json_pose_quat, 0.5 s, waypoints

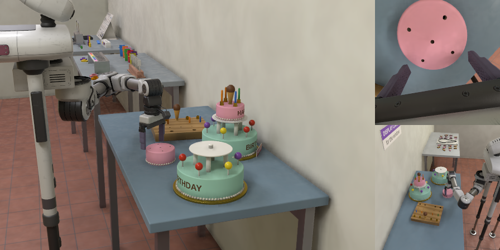R 531 -22 70, -2 1 -100, -76 -65 1, 110. Base. Camera 147 -1759 709, 28 91 -30, 96 -29 0
{"arm": {"position": [0.531, -0.022, 0.070], "rotation": [0.001, -0.907, 0.421, 0.009], "gripper": 0.110}, "base": [0.000, 0.000, 0.000]}

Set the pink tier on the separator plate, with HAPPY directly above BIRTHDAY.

{"arm": {"position": [0.535, -0.028, 0.032], "rotation": [0.004, -0.907, 0.420, 0.013]}}
